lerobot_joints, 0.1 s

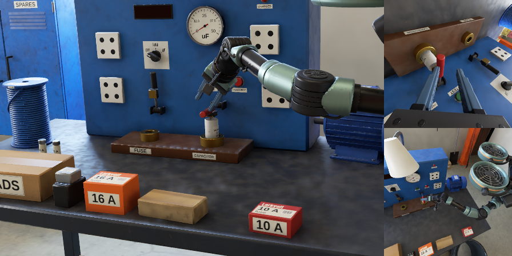R joints 27 97 81 63 92 54 -128, 351 -635 166, 5 -74 -68, 56 -54 63, 36. Torso joints 432. Camera 969 866 541, -34 -90 -27, -93 37 -5
{"j1.pos": 26.9, "j2.pos": 96.9, "j3.pos": 81.4, "j4.pos": 63.2, "j5.pos": 92.4, "j6.pos": 53.5, "j7.pos": -127.5, "grip.pos": 44, "t1.pos": 431.5}

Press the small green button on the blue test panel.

{"j1.pos": 31.0, "j2.pos": 98.0, "j3.pos": 82.2, "j4.pos": 61.0, "j5.pos": 96.6, "j6.pos": 48.8, "j7.pos": -132.0, "grip.pos": 44, "t1.pos": 431.5}
